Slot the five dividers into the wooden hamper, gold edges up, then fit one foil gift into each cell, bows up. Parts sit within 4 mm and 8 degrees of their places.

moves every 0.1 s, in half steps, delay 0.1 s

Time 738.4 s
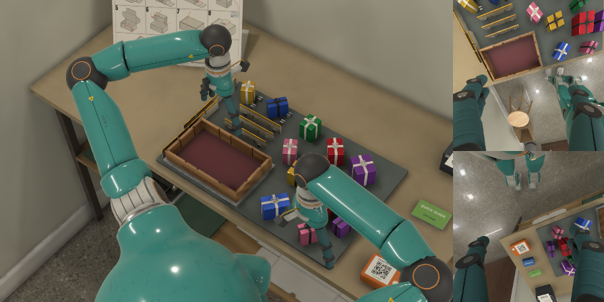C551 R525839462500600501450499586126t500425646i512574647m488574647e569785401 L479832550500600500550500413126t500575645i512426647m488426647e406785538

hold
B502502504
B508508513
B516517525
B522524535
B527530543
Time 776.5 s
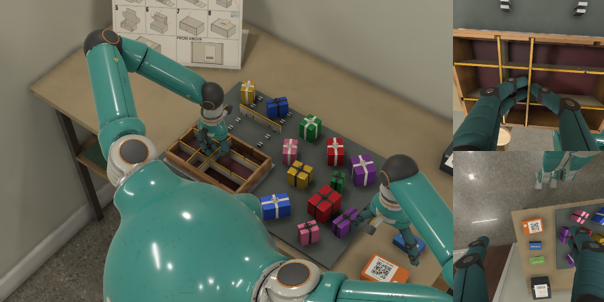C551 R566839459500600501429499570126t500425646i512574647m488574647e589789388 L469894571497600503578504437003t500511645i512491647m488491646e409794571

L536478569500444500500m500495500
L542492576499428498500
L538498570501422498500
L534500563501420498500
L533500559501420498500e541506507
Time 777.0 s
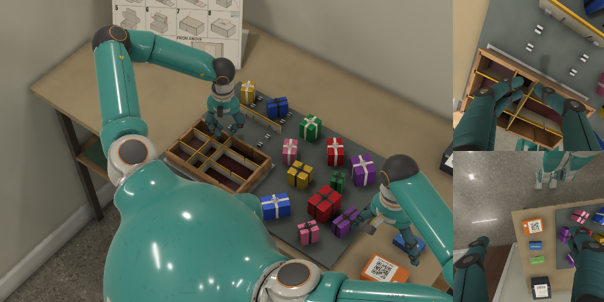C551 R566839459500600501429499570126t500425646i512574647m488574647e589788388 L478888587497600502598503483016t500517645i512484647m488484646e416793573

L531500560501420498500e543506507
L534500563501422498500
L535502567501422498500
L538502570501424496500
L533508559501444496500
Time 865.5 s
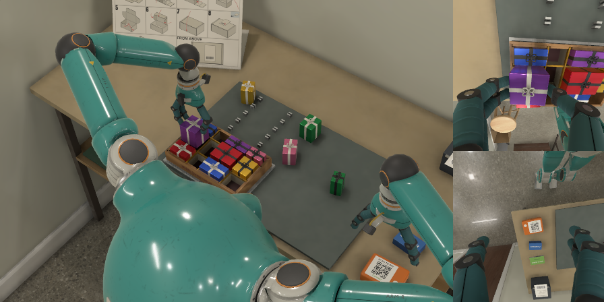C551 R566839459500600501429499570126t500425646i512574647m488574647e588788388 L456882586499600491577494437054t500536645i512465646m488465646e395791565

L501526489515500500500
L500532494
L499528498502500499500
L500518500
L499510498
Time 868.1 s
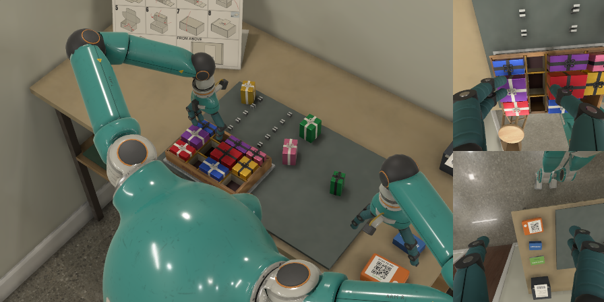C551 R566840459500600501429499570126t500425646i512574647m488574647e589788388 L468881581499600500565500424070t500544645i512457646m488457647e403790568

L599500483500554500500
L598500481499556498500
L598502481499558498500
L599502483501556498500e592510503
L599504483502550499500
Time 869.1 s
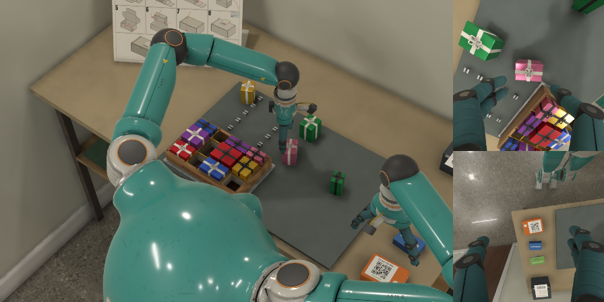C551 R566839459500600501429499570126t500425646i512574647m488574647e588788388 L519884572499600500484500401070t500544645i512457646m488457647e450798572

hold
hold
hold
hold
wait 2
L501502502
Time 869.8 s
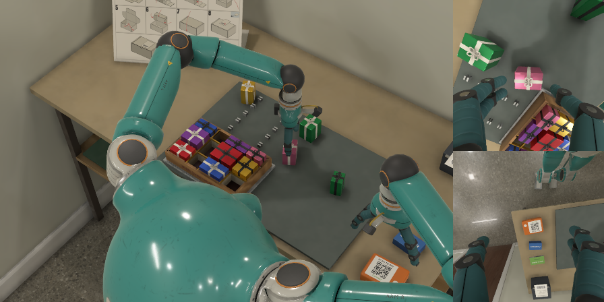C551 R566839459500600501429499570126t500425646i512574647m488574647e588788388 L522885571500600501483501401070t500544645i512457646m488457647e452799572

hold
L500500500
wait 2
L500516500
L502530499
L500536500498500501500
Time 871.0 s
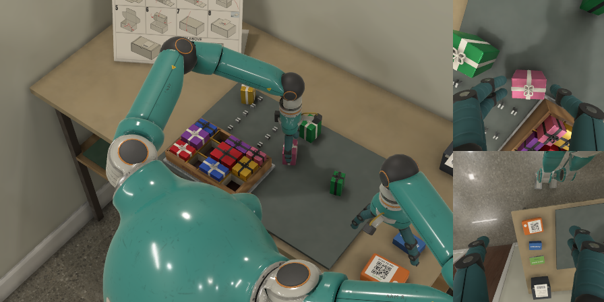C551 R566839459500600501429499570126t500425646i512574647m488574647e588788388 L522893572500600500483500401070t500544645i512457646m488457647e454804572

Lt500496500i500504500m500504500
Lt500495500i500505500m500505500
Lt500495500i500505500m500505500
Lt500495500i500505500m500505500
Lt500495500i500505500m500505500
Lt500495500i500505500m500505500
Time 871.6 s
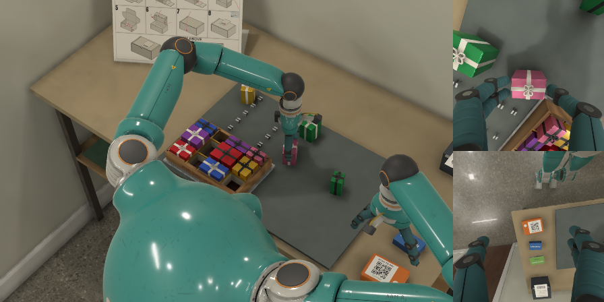C551 R566839459500600501429499570126t500425646i512574647m488574647e588788388 L522893572500600500483500401059t500538646i512463646m488463647e454804572

Lt500495500i500505500m500505500
Lt500495500i500505500m500505500
Lt500498500i500501500m500502500
Lt500493498i500505499m500505499
Lt500488497i500508498m500509498
Lt500486497i500510498m500510498
L500496500t500486497i500511498m500511498
L500474500
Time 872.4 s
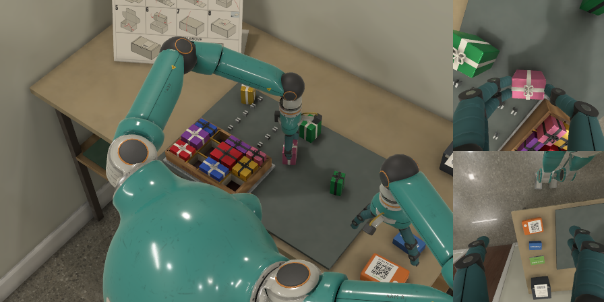C551 R566839459500600501429499570126t500425646i512574647m488574647e588788388 L522893572500600500483500401049t500533645i512467646m488467646e454804572

L500448500m500511498
L498418501e487450499
L489406499501504502500
L461424502501510504500
L431452505500518506500
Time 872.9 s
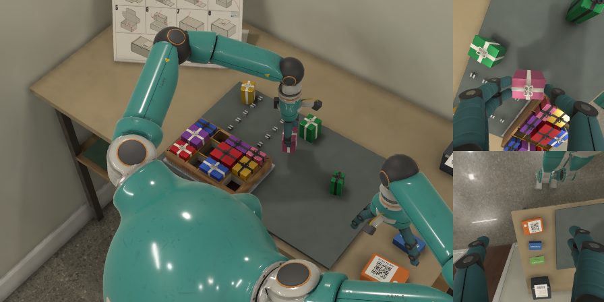C551 R566840459500600501429499570126t500425646i512574647m488574647e589789388 L521877572500600500482500402048t500533645i512467646m488467646e450795572

L406480505498524509500
L394494507498528509500
L390500506499530511500
L390500506499532511500
L391500505499532511500e414486489
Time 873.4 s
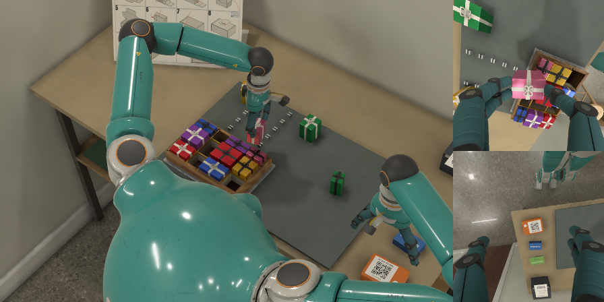C551 R566839459500600501429499570126t500425646i512574647m488574647e589788388 L499871573495600501463499407048t500533645i512467646m488467646e429789573

L392502507499530511500
L402514506496526509500
L418530504496520507500
L451540503499512504500
L484544502
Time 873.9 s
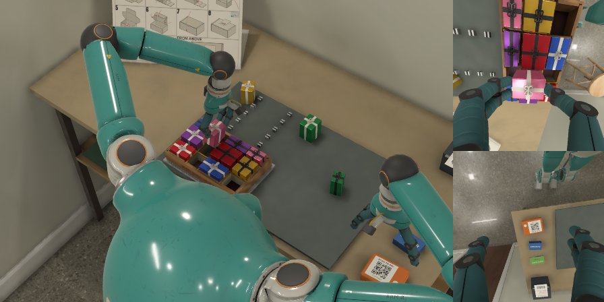C551 R566839459500600501429499570126t500425646i512574647m488574647e588788388 L469874575486599502438493422048t500533645i512467646m488467646e408789570

L500530500
L502510499499500502500
hold
L500498500500500500500
L500500500
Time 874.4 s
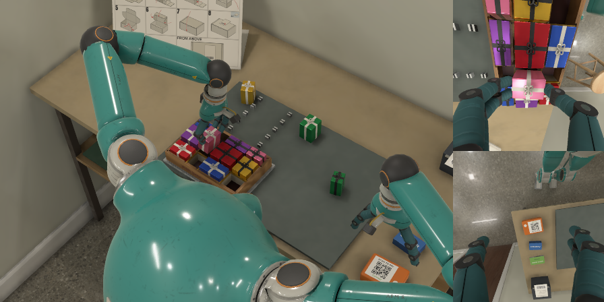C551 R566839459500600501429499570126t500425646i512574647m488574647e589788388 L467880575485599502437492423048t500533645i512467646m488467646e408791570

L499504498
L501508496502500499500
L501508498
L500508500
L502506501
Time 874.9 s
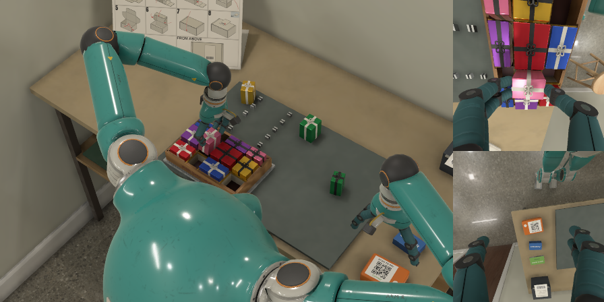C551 R566839459500600501429499570126t500425646i512574647m488574647e589788388 L467881575485599503437493423048t500533645i512467646m488467646e408791571

L506504500499500498500
L502504499500500494500
L496508501499500490500
L490512501498500484500
L485518500499500480500
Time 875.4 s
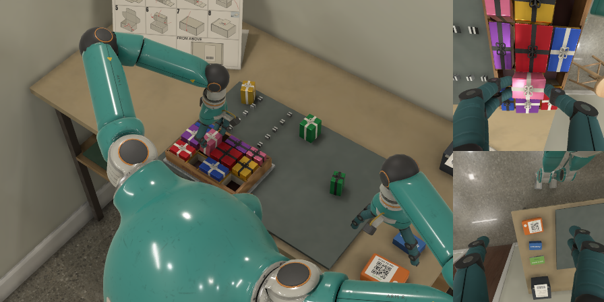C551 R566839459500600501429499570126t500425646i512574647m488574647e589788388 L468883575489599503437495423048t500533645i512467646m488467646e407792570

L488526501500500484500
L494532500
L500528500499500496500
L500520500
L500510500
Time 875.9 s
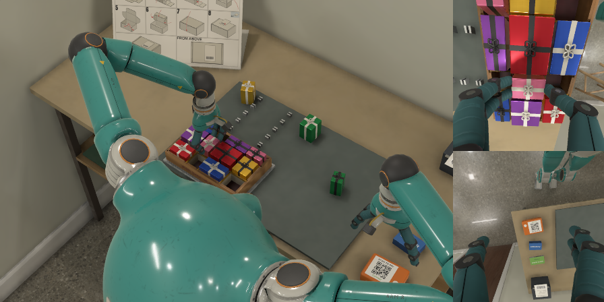C551 R566839459500600501429499570126t500425646i512574647m488574647e589788388 L466890575500600501436501423048t500533645i512467646m488467646e401794569

L500506500
hold
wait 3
Lt500490498i500508499m500508499
L500498500t500497500i500503500m500503500
Lt500501500i500499500m500499500
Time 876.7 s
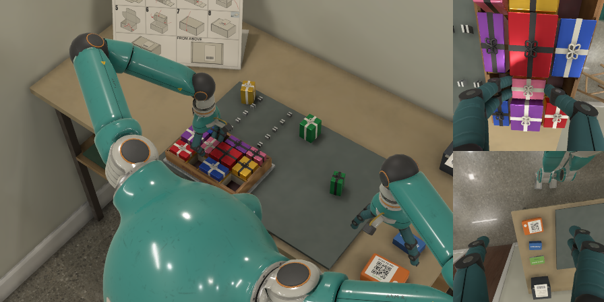C551 R566839459500600501429499570126t500425646i512574647m488574647e589788388 L466891575501600501436501423049t500533645i512467646m488467646e401795569

L500494500t500502500i500498500m500498500
L502476499t500503500i500497500m500497500
L509458495500498500500t500504500i500496500m500496500e498480494
L539458485501486502500t500507500i500494500m500494500
L572466474500472500500t500505500i500496500
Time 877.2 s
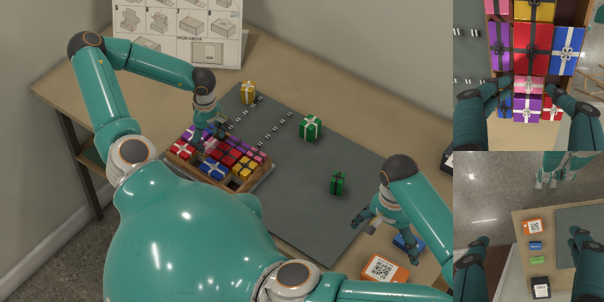C551 R566839459500600501429499570126t500425646i512574647m488574647e589788388 L467885574501600501438502422057t500538646i512463646m488463647e401793568

L590480467500460500500i500497500m500497500
L596490463500450500500
L598496463499440498500e600504518
L596498463499434498500e600500510
L596500463499430498500e599504504
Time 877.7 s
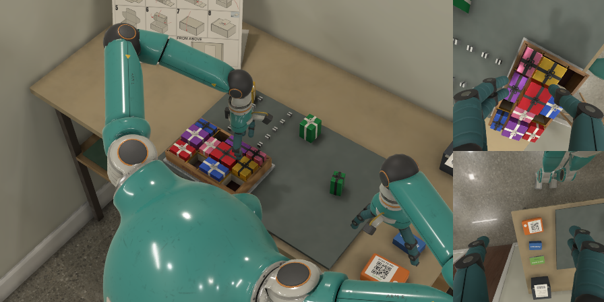C551 R566839459500600501429499570126t500425646i512574647m488574647e589788388 L492881565500600501478501402065t500542645i512460646m488460647e422792573

L596498465499428498500e597506498
L594502464499428498500e595508492
L592500464499428498500e592508487
L594500464499428498500e592508479
L594502466499428498500
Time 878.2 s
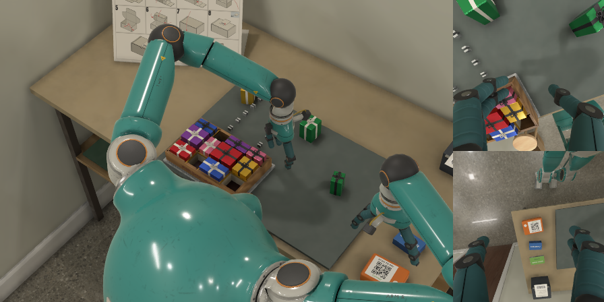C551 R566839459500600501429499570126t500425646i512574647m488574647e589788388 L517881555500600501543501410065t500542645i512460646m488460647e448794572

L596498465499432498500
L594502464499436498500
L594504464499444498500
L588504467499454498500
L569508472502468499500
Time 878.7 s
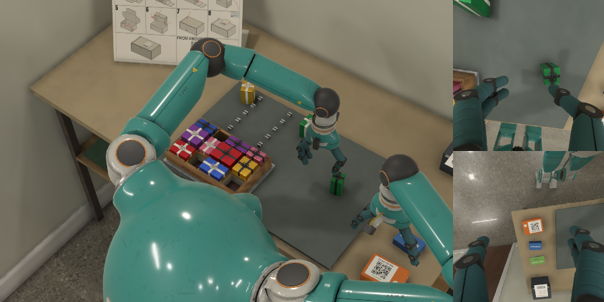C551 R566839459500600501429499570126t500425646i512574647m488574647e588788388 L543882545500600500586500449065t500542645i512460646m488460647e472798563

L547510481502480499500
L523508492499490498500
L506504498499496498500
hold
hold
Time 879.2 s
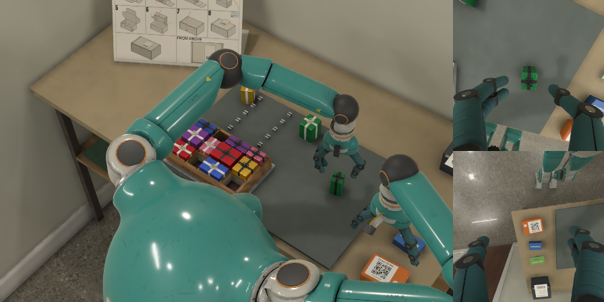C551 R566839459500600501429499570126t500425646i512574647m488574647e588788388 L551883541500600500592500461065t500542645i512460646m488460647e482801556

L501514502t500496500i500504500m500504500
L502530501t500493500i500507500m500507500
L501536502t500496500i500503500m500503500
L501530502t500498500i500502500m500503500
L500518500t500495500i500505500m500505500
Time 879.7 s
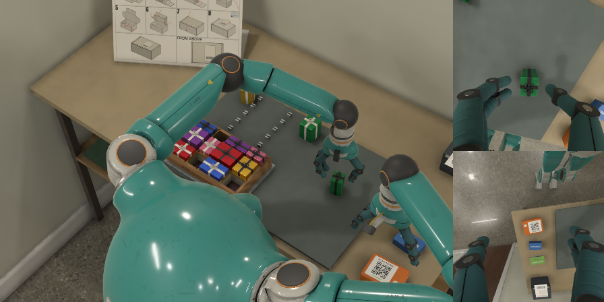C551 R566839459500600501429499570126t500425646i512574647m488574647e588788388 L552889542500600500592500461055t500537646i512464646m488464647e483804556

hold
Lt500495500i500505500m500505500
Li500502500
Lt500497500i500503500m500503500
L500500500t500495500i500505500m500505500
Lt500495500m500505500
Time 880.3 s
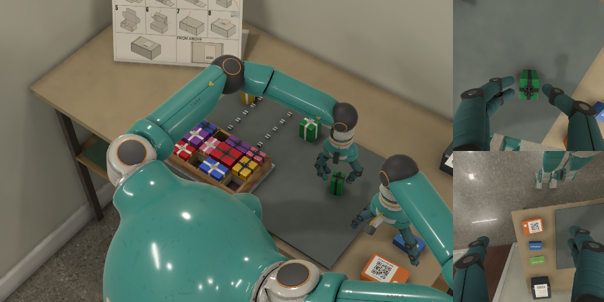C551 R566839459500600501429499570126t500425646i512574647m488574647e588788388 L552891542500600500592500461044t500531646i512469646m488470647e483806556

Lt500495500i500505500m500505500
Lt500495500i500505500m500505500
Lt500495500i500505500m500505500
Lt500495500i500505500m500505500
Lt500499500i500505500m500501500
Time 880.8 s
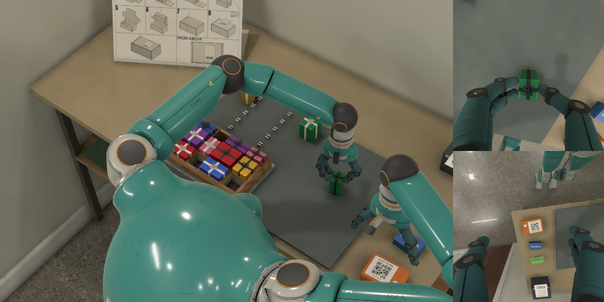C551 R566839459500600501429499570126t500425646i512574647m488574647e588788388 L552891542500600500592500461030t500523646i512477646m488477647e483806556

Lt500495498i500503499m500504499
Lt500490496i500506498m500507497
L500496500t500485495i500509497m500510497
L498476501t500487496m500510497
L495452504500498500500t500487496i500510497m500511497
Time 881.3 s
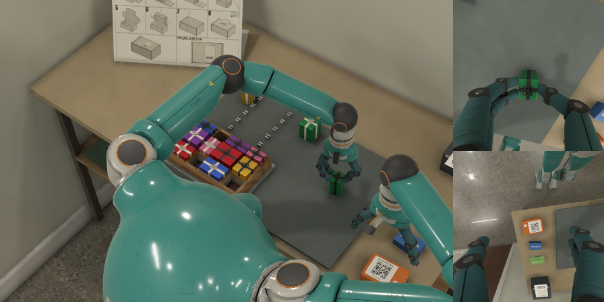C551 R566839459500600501429499570126t500425646i512574647m488574647e588788388 L552890542500600500592500461026t500522645i512478647m488478647e483806556

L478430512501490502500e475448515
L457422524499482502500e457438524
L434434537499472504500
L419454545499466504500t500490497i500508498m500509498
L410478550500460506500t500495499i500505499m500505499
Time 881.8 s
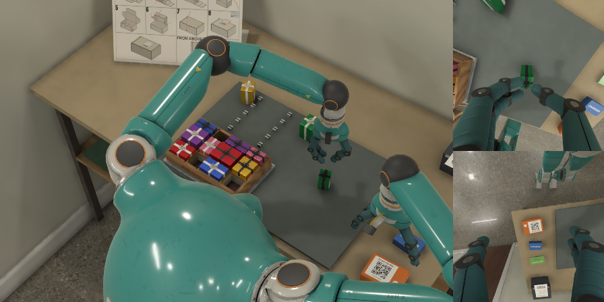C551 R566839459500600501429499570126t500425646i512574647m488574647e588788388 L543873547499600501596501473008t500511642i512486644m488487644e474793561

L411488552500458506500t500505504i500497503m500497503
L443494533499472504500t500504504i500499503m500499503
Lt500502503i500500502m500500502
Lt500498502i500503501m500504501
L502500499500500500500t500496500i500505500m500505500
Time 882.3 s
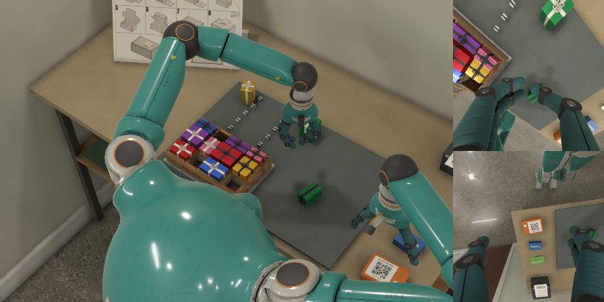C551 R566839459500600501429499570126t500425646i512574647m488574647e588788388 L526870556496600499600504500007t500512645i512487646m488488646e458788568

Lt500495500i500505500m500505500
L497500497501502498500t500508500i500494500m500492500
L498502486505506495500t500518500i500484500m500482500
L497504474507510490500t500523500i500481500m500478500
L494508462512518484500t500517500i500483500m500483500
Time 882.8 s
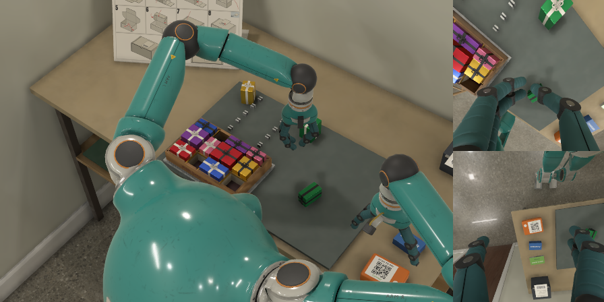C551 R566839459500600501429499570126t500425646i512574647m488574647e589788388 L526870555498600501600502498013t500516646i512485647m488486647e458788568

L492514455519526480500i500490500
L490516449525530477500
L489516447528534474500
L489516447532536472500
L490516449534534474500
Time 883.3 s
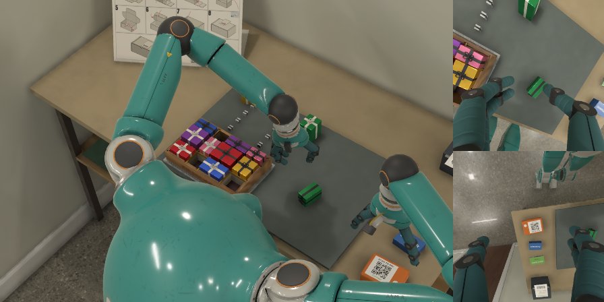C551 R566839459500600501429499570126t500425646i512574647m488574647e589788388 L524874544519596518595486473047t500532646i512469647m488469647e455785568

L490516451537534475500
L491518453539532477500
L492526455542530478500e575546477
L493534460544528479500e585560468
L496542472544526479500e583578462
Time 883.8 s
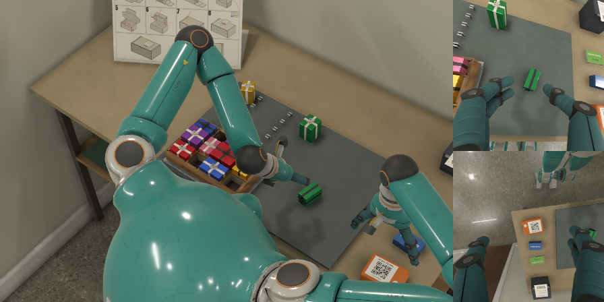C551 R566839459500600501429499570126t500425646i512574647m488574647e589788388 L521879531548579539578483440047t500533646i512469647m488469647e467792565

L497548480541522482500e586572449
L497554488536518486500e606536417
L499544496530514490500e606508396
L500530500521508494500e571506418
L500520500512504497500e535514455
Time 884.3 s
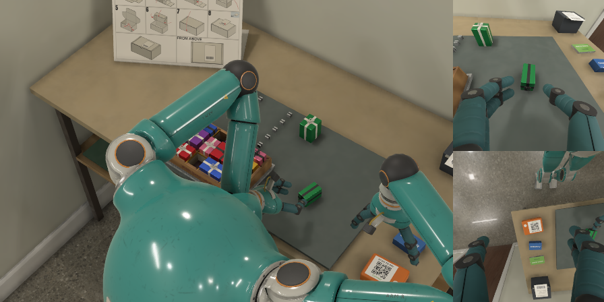C551 R566839459500600501429499570126t500425646i512574647m488574647e589788388 L521890527567554551563497422047t500533646i512469647m488469647e492804546

L499510502e512508482
hold
L500500500
hold
hold
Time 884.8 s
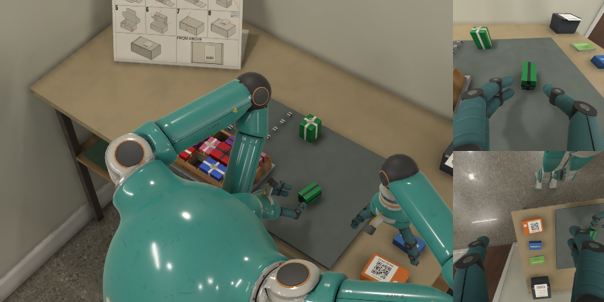C551 R566839459500600501429499570126t500425646i512574647m488574647e588788388 L521893527569550553561500421047t500533646i512469647m488469647e497806540

L510508507
L521516517e505496495
L527518522e507494490
L529518521502500501500e509494487
L526518520e507496488
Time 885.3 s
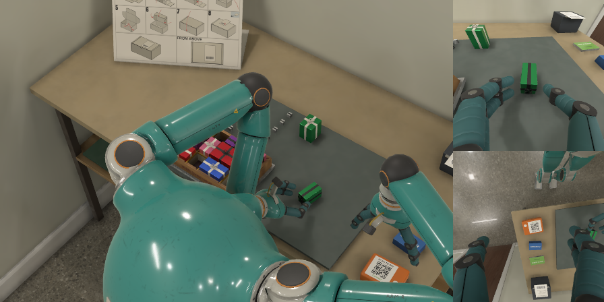C551 R566839459500600501429499570126t500425646i512574647m488574647e589788388 L524895530569550553561500421047t500533646i512469647m488469647e498806540

L521516517e504498491
L511510509e503498495
L503504503
hold
hold
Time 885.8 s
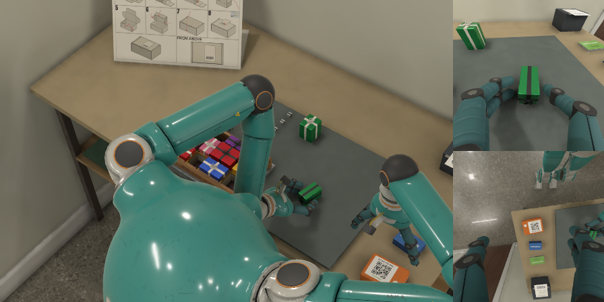C551 R566839459500600501429499570126t500425646i512574647m488574647e589788388 L529899534568550553561501421047t500533646i512469647m488469647e499805537

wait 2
Lt500495500i500505500m500505500
hold
Lt500494500i500505500m500505500
Lt500494500i500505500m500505500
Lt500494500i500505500m500505500
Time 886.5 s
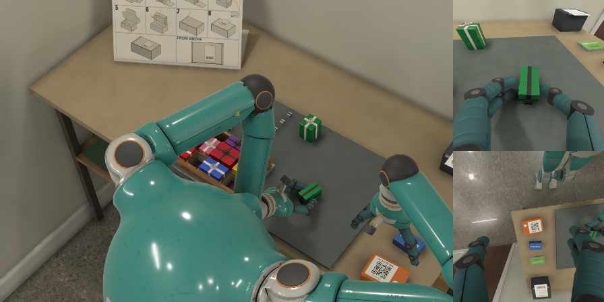C551 R566839459500600501429499570126t500425646i512574647m488574647e588788388 L529899534568550554561501421038t500528646i512473647m488473647e499805538

Lt500494500i500505500m500505500
Lt500494500i500505500m500505500
Lt500498500i500501500m500501500
Lt500494498i500504499m500505499
Lt500489496i500508497m500508497
Lt500486494i500511496m500511496
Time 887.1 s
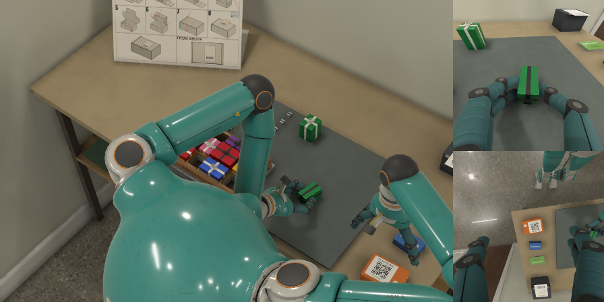C551 R566839459500600501429499570126t500425646i512574647m488574647e588788388 L529899534568550554561501421028t500522646i512477647m488477647e499805538

Lt500487495
Lt500486495i500511497m500511497
hold
L500488500
L500468500
L500448500
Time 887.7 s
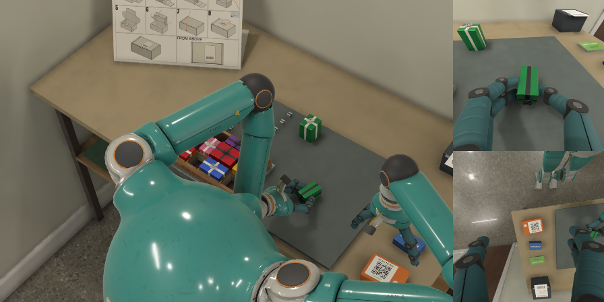C551 R566839459500600501429499570126t500425646i512574647m488574647e589788388 L529897534568550553561501421026t500521645i512478647m488478647e499804538

L500440500
L502440499e489438499
L502448499e489444497
L500464500e491462498
L501482502
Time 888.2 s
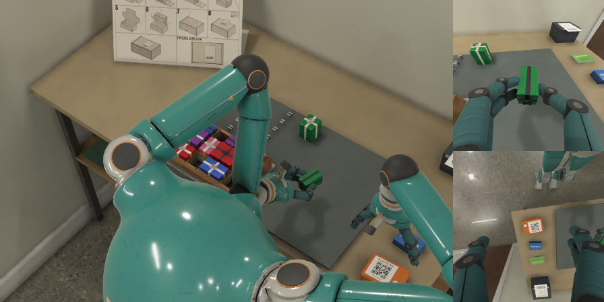C551 R566839459500600501429499570126t500425646i512574647m488574647e589788388 L529882533568550553561501421026t500521645i512478647m488478647e496789538

hold
hold
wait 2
L500498500499500502500
L500496500495502505500
L500494500494502510500
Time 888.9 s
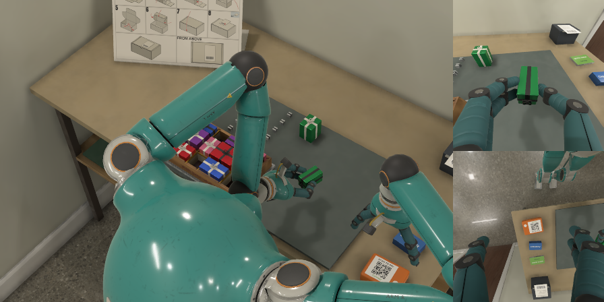C551 R566839459500600501429499570126t500425646i512574647m488574647e589788388 L529881534568550553561501421026t500521645i512478647m488478647e495787538

L501494502493500512500
L501494502492500515500
L501492502488502518500
L501490502487502522500e463454516
L502488501484502525500e453458525
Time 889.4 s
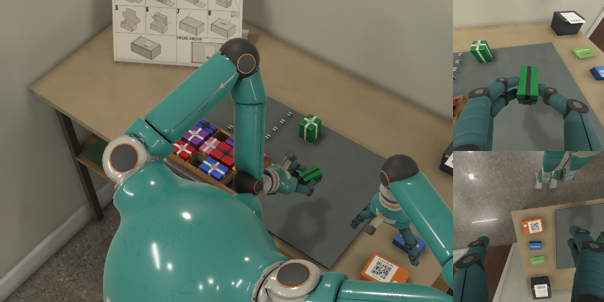C551 R566839459500600501429499570126t500425646i512574647m488574647e589788388 L529880534562562548560502420026t500521645i512478647m488478647e490778540

L503488503481502530500e445462532
L503488503479504535500e444464530
L504486505475504538500e450466520
L504488505474504540500e462472513
L505486505474504540500e473488514
